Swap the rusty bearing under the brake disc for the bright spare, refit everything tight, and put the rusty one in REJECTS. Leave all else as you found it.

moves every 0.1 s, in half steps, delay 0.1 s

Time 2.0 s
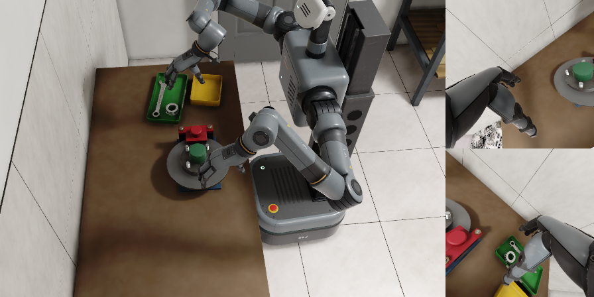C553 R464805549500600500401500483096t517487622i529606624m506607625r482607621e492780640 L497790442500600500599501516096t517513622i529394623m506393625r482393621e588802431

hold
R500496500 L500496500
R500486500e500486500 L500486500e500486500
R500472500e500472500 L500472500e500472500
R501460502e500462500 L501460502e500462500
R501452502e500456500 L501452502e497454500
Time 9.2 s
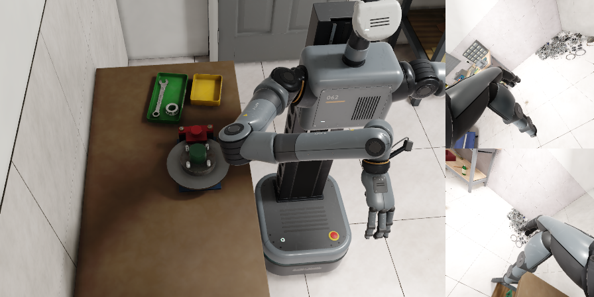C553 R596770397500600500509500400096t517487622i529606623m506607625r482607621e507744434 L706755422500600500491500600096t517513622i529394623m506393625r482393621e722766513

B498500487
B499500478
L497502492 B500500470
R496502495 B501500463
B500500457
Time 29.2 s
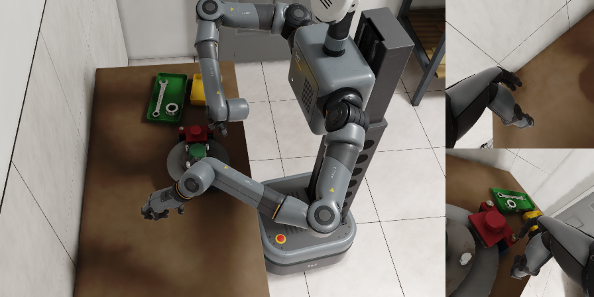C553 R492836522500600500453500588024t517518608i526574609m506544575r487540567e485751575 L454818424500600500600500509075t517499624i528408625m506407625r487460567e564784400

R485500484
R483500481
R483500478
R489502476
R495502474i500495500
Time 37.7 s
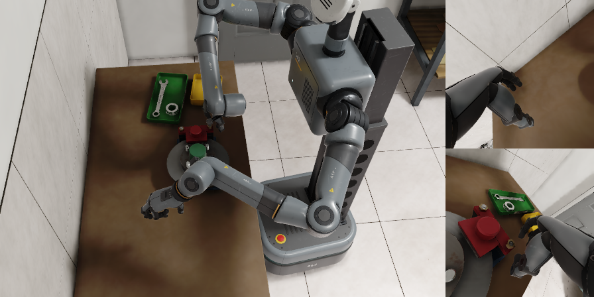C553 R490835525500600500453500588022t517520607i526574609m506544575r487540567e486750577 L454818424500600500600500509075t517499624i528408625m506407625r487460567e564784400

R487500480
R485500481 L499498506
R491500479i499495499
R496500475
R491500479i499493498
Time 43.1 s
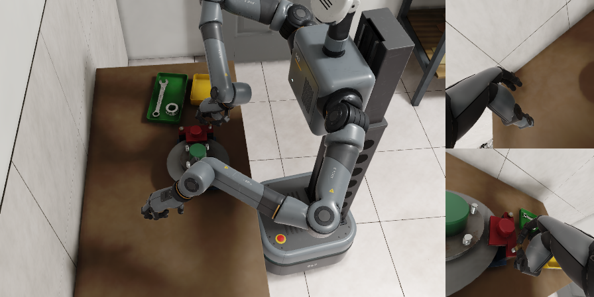C553 R485833524500600500411500545003t516531606i525557610m506545564r486543557e489740586 L454818424500600500600500509075t517499624i528408625m506407625r487460567e564784400

hold
hold
R500478500 L509498521
R495456504 L515498546
R472450519 L524498575
R442458537500498500500 L533498596
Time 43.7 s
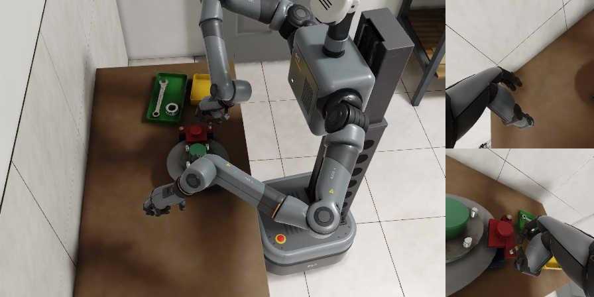C553 R484828524501600500411500545003t516531606i525557610m506545564r486543557e490738588 L455818429500600500600500509075t517499624i528408625m506407625r487460567e564785400

R419482552 L535498609
R402506563t504512496i499485490e527496562 L535498614
R397524566e523502553 L535498612
R397530563500498503500 L537498610
R399534562 L538498612
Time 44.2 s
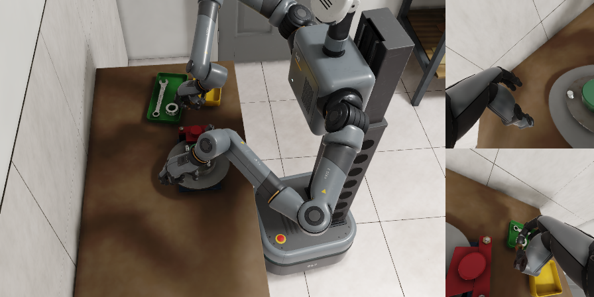C553 R463825538501600500410501544003t516531607i525557610m506545564r486543557e497735604 L465818457499600499600501509075t517499624i528408625m506407625r487460567e560791405

R400536564 L535498609e452520536
R399538565500498500500 L530498595e455516537
R399538562 L526500576e463514534
R401538561 L519500554
R401538561 L512500536
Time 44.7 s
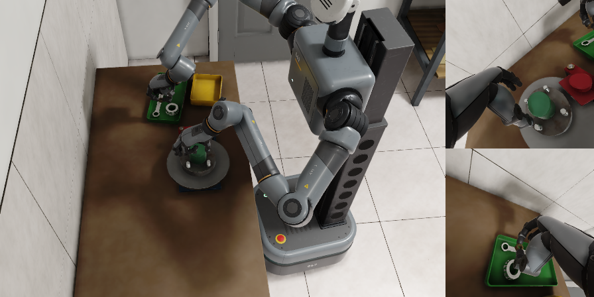C553 R438834553501600500410501543003t517531607i525557610m506545564r486543557e498741609 L473817482499600499600501509075t517499624i528408625m506407625r487460567e548796414

R401538561 L505500516
R404542559498498501500
R418552548
R437562536500498503500
R466560518
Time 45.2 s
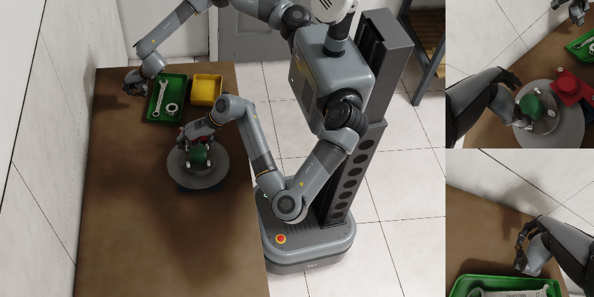C553 R409846571501600500409501542003t517531607i525557610m506545564r486543557e494752605 L475817489500600500600500509075t517499624i528408625m506407625r487460567e546797417

R488554504
R499540496
R502528496
R502514499
hold
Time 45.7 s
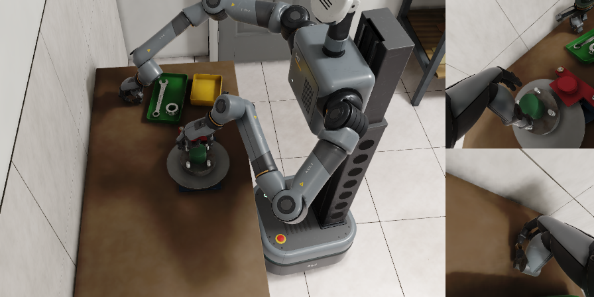C553 R404859574500600500409500542004t517531607i525557609m506545564r486543557e491761601 L475817489500600500600500509075t517499624i528408625m506407625r487460567e546797417

hold
hold
Rt502506498i500492495 L500520503500502500500
R502502499t500501500i500499500 L500542507
Rt500499500i500501500 L500550507500502500500
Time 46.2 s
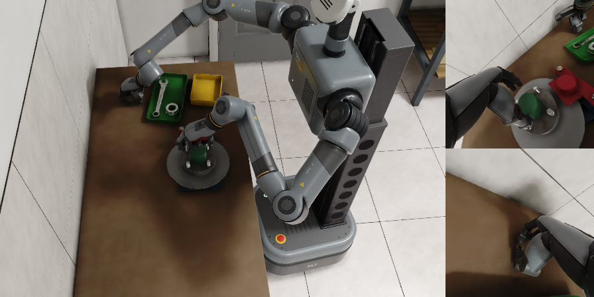C553 R404859574499600500409499542004t517530607i525557609m506545564r486543557e491761600 L475820489500600500600500508075t517499624i528408625m506407625r487460567e546798417

R500500497t500498500i500502500 L499546506
R500498497t500498500i500502500 L500538503
R499492498t500497500i500503500 L500526503
R500474500t500491501i501512499m500499504r500499504 L501514502
R503454498t501493501i501510500m500500506r500499505
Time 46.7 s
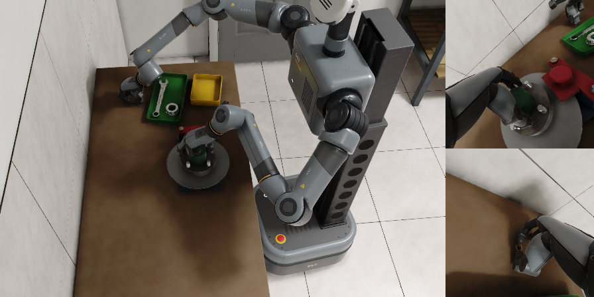C553 R404857574500600500409500542009t516527607i525561609m506545564r486543557e491761601 L475830490500600500600500508075t517499624i528408625m506407625r487460567e549802418

R516436491500504500500t501497500i501507500m500500506r500499505
R530424480500506500500t501502500i500501500m500500506r500499505
R545424470502506499500m500500505r500499505
R555426463502506499500m500499504r500499504e518442517
R560430459
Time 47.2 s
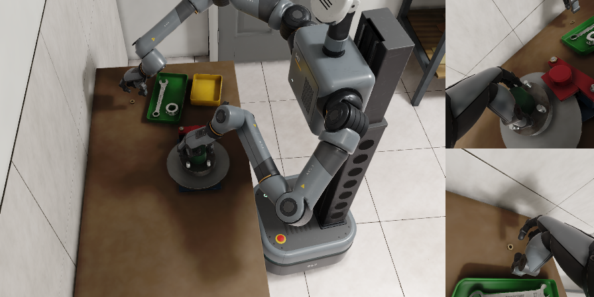C553 R412839569499600500411499545017t517523608i526569609m506544573r487541565e494749606 L475831490500600500600500508075t517499624i528408625m506407625r487460567e549802418

R561434458499504498500
R556440462499506498500m500500501
R550448470500506497500
R537462476500504497500
R524474482
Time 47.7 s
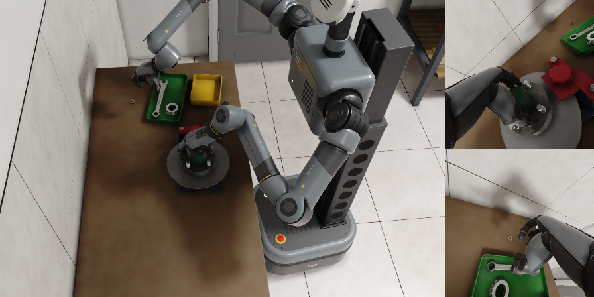C553 R426823559499600500413500549016t517524608i526569609m506544575r487540566e499738610 L475830490500600500600500508075t517499624i528408625m506407625r487460567e549802418

R513488490
R503496498
hold
hold
hold
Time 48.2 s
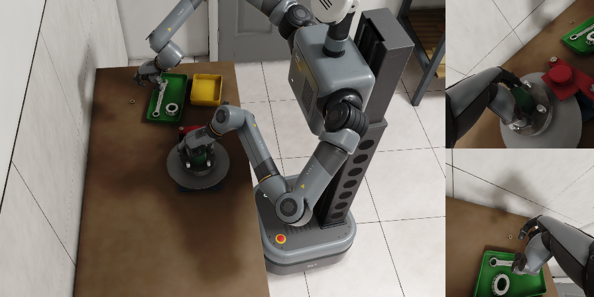C553 R429821557500600500413500549016t517524608i526569609m506544575r487540566e500736610 L475830490500600500600500508075t517499624i528408625m506407625r487460567e549802418

L500502500
L500506500
L500508500
L500506500
L502506499
L502508499500502500500
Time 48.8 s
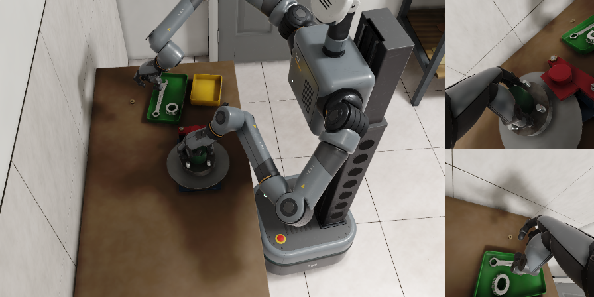C553 R429821557500600500413500549016t517524608i526569609m506544575r487540566e500737610 L475832490500600500600500508075t517499624i528408625m506407625r487460567e550802418

L500508500
L500500500500500500500
hold
hold
hold
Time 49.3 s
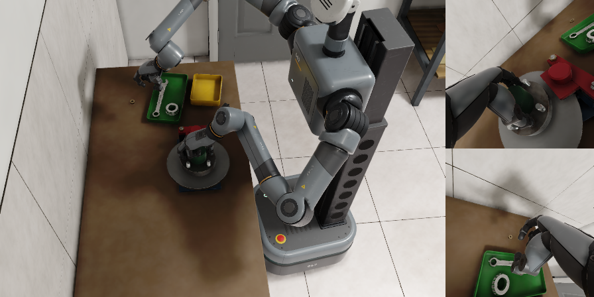C553 R429821557500600500413500549016t517524608i526569609m506544575r487540566e500737610 L475832490499600499600501507075t517499624i528408625m506407625r487460566e550802417

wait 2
L502500496m500502500
L503498490t500497500i500503500m500505500
hold
Li500503500m500505500
Lt500497500i500503500m500505500
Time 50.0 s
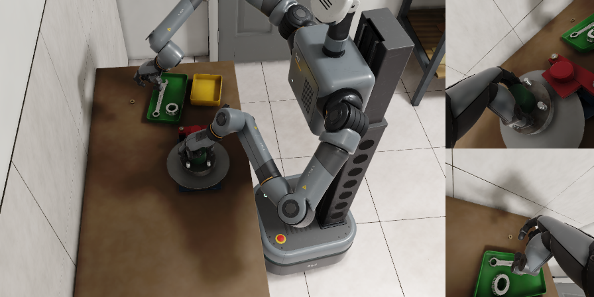C553 R429821557500600500413500549016t517524608i526569609m506544575r487540566e500737610 L475832489500600500600501507070t517497624i528410625m506411625r487460567e551802417

Lt500497500i500503500m500505500
Li500504500m500505500
Lt500497500i500503500m500505500
Lt500497500i500504500m500505500
Lt500497500i500504500m500501500
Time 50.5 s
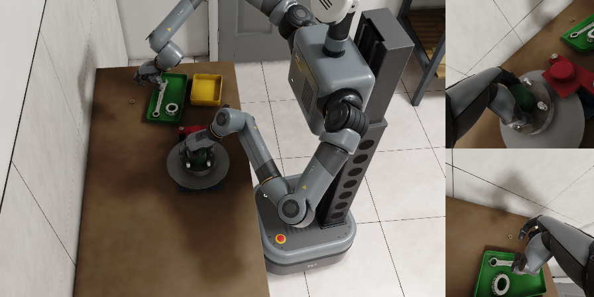C553 R429821557500600500413500549016t517524608i526569609m506544575r487540566e500737610 L475832489500600500600500507061t517494624i527414625m506418625r487460567e551802417

Lt500497500i500504500m500499500
Lt500497500i500504500m500499500
Lt500496500i500505500
Lt500494499i500503499m500504499
Lt501475496i499512498m500513497r500500498
Lt503458489i498521496m500521494r500500497
Lt504453485i498524495m500523493
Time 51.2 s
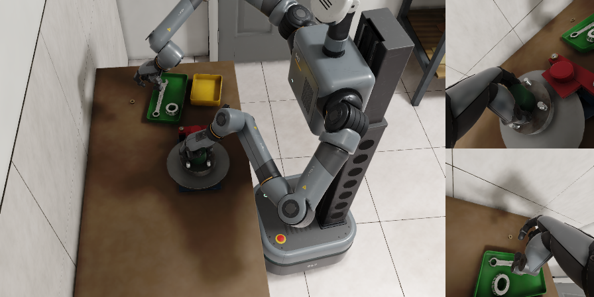C553 R429821557500600500413500549016t517524608i526569609m506544575r487540566e500737610 L475832489500600500600500507052t517488623i527420624m506420624r487460566e551802417

Lt505451483i498527494m500525492r500500497
Li498527494m500526492r500500497
hold
Li498527494r500500497
Rt500499500i500501500
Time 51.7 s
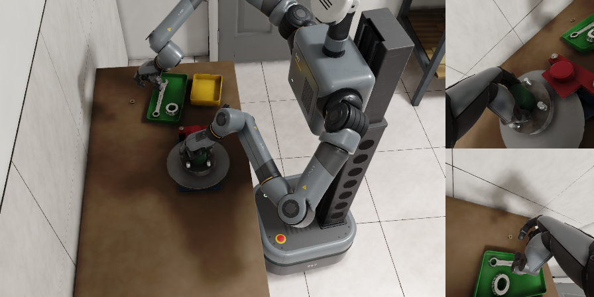C553 R429821557500600500413500549016t517524608i526569609m506544575r487540566e500737610 L475832489500600500600500507050t516487624i527420624m506420624r487460561e551802417

L500496500
L500490500t506452483r500499498
L500486500
L500480500
L500472500r500499498
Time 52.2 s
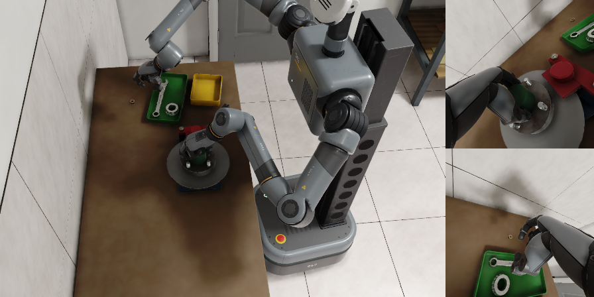C553 R428821557500600500413500549017t517523608i526570609m506544575r487540566e500737610 L475831489500600500600500507050t516487624i527421625m506421625r487459558e551802417

R504498499500502500500 L502476499
R510500487500510500500 L500468500
R521502471500522500500 L499454496
R538502451500538500500 L494442482
R553500434500552500500 L486442463
